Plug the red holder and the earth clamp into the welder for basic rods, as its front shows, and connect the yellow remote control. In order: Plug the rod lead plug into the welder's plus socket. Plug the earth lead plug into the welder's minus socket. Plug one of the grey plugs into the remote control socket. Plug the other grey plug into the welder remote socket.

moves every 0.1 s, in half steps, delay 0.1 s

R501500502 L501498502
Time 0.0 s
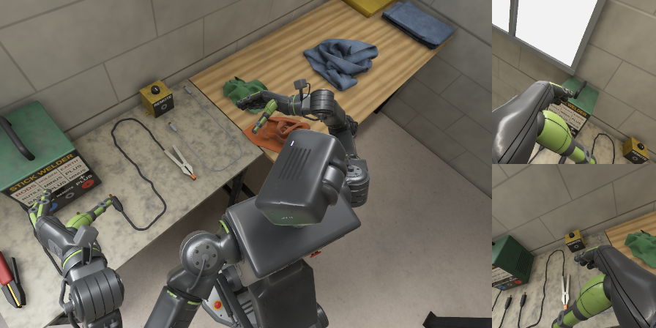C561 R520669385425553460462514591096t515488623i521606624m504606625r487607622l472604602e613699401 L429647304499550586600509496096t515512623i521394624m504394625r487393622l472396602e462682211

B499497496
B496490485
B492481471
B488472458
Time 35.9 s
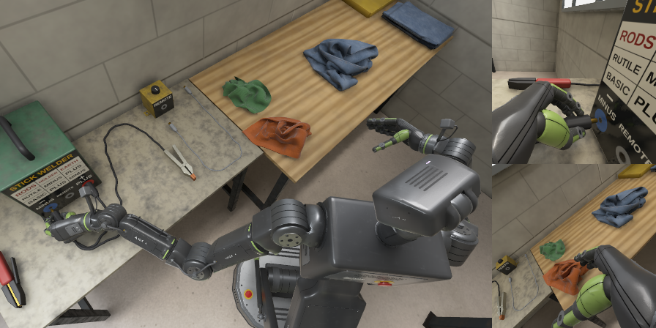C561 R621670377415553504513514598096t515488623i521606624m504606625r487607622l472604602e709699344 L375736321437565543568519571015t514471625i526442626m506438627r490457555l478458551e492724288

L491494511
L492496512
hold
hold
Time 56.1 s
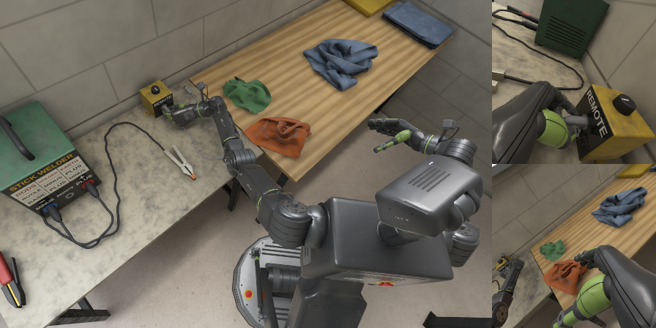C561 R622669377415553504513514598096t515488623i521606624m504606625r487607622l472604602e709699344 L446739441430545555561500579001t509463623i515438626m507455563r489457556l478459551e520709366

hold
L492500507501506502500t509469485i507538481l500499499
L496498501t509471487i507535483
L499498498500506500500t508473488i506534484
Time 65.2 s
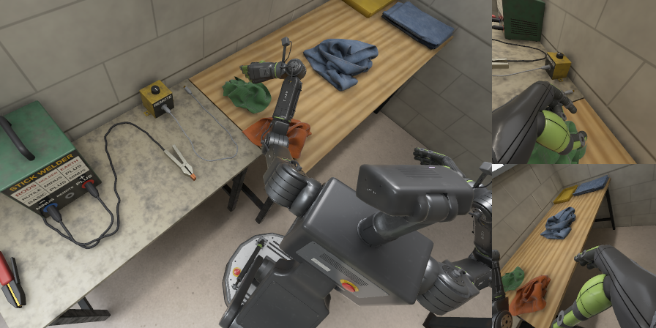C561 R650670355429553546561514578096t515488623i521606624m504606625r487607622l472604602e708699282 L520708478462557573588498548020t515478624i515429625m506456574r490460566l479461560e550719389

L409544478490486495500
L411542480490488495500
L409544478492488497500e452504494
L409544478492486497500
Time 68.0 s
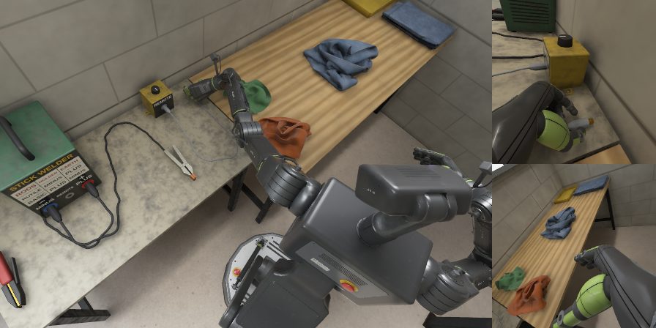C561 R649670355429553546561514578096t515488623i521606624m504606625r487607622l472604602e708699282 L464747476453571553575500566006t516468623i516437624m506457573r490460565l478461558e527706395

L500512497
L500500497m500500501
hold
hold
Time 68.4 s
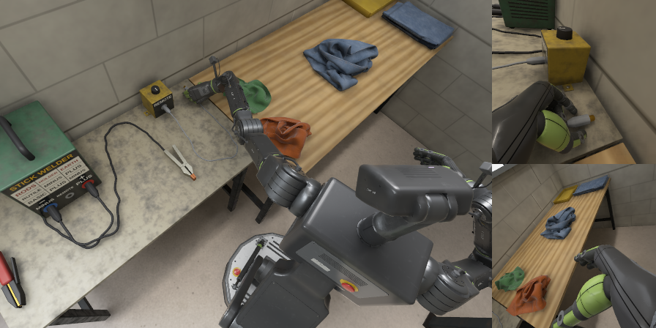C561 R650670355429553546561514578096t515488623i521606624m504606625r487607622l472604602e708699282 L464748476453570553575500566016t515475624i515430625m506457574r490460566l479461560e527706395

Lt499496500i500505500
hold
Lt499495500i500506500
Lt499496500i500506500
Lt499496500i500506500
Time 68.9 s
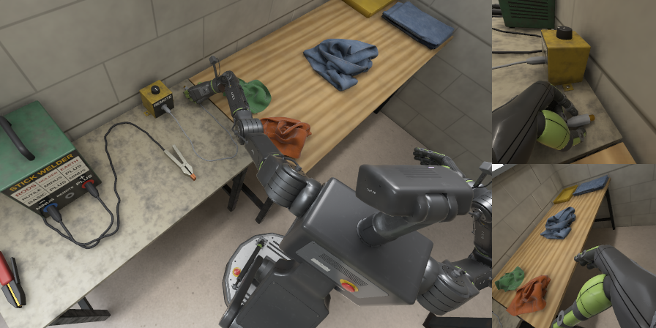C561 R650670355429553546561514578096t515488623i521606624m504606625r487607622l472604602e708699282 L464748476453570553575500566009t516470624i515437626m506457574r490460566l479461560e527706395

Lt499496500i500506500
Lt499496500i501507500
Lt500496499i501506498
Lt500489496i502513495m500500497r500500498l500500498
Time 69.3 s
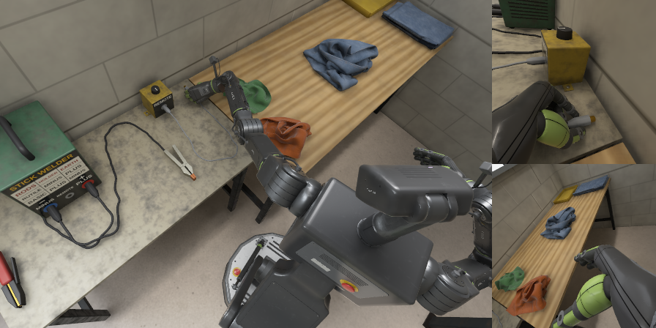C561 R650670355429553546561514578096t515488623i521606624m504606625r487607622l472604602e708699282 L464748476453570553575500566006t516469625i516440626m506457574r490460566l479461560e527706395

Lt501481493i503519492r500500497l500500497
Lt501479493i503519492m500500497l501500497
Lt501479493m500500497r500500497l501499497
Lm500500497r500500497
Lt501480493m500500497l500500498
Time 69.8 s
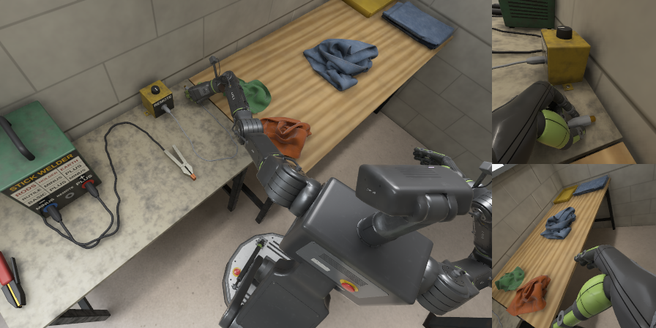C561 R650670355429553546561514578096t515488623i521606624m504606625r487607622l472604602e708699282 L464749476453571553575500566005t516469624i516442625m506456569r490460561l479460555e527706395

Lm500500497r500500497l500500498
hold
Lm500500497r500499497l500499498
hold
Lm500500497r500499498l500499498
hold
L503484495
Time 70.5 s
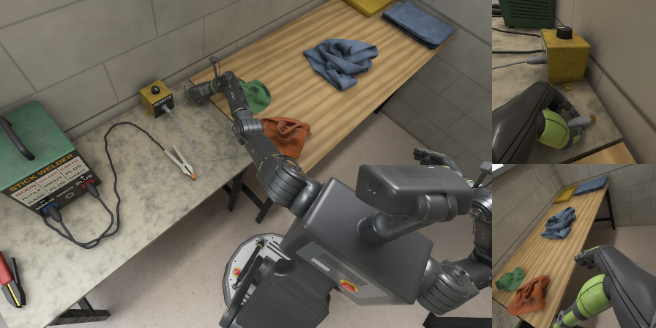C561 R650670355429553546561514578096t515488623i521606624m504606625r487607622l472604602e708699282 L464749476453571553575500566005t516469624i516441625m506456564r490459557l478459552e527706395

L511460488m500499498r499499499l500499499
L521438476t500486496i502513496
L534432460t500488496i502511496r500499499
L530444440t501485495i503515495r500498499
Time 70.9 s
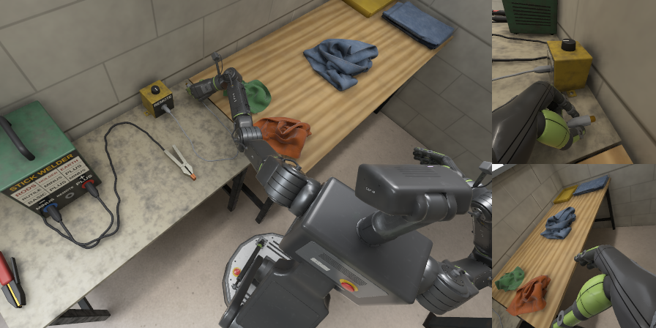C561 R649670355429553546561514578096t515488623i521606624m504606625r487607622l472604602e708699282 L469738471453571553575500566005t515468624i516441626m506455563r490458556l478458551e528716389

L504464417t502483495i503517494
L478480402500498500500t502481494i503519493
L461490401t502480493i503520492
L454494402
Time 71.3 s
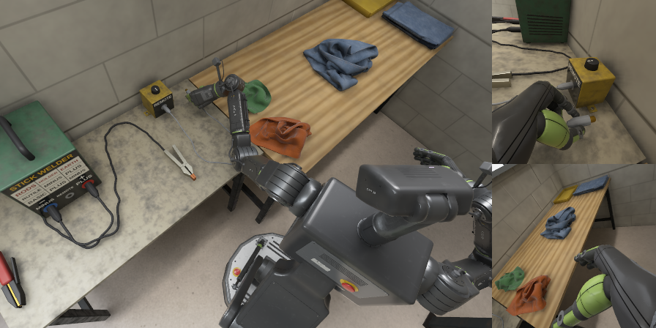C561 R649670355429553546561514578096t515488623i521606624m504606625r487607622l472604602e708699282 L466733452453571553575500566005t515468624i516441626m506455562r490457556l478458551e524729374

L453494403e468536427
L454494402t502483494i502518493e469530429
L454494402500498500500t502489497i501512496e478526429
L453494403t501492498i501509497e482522431
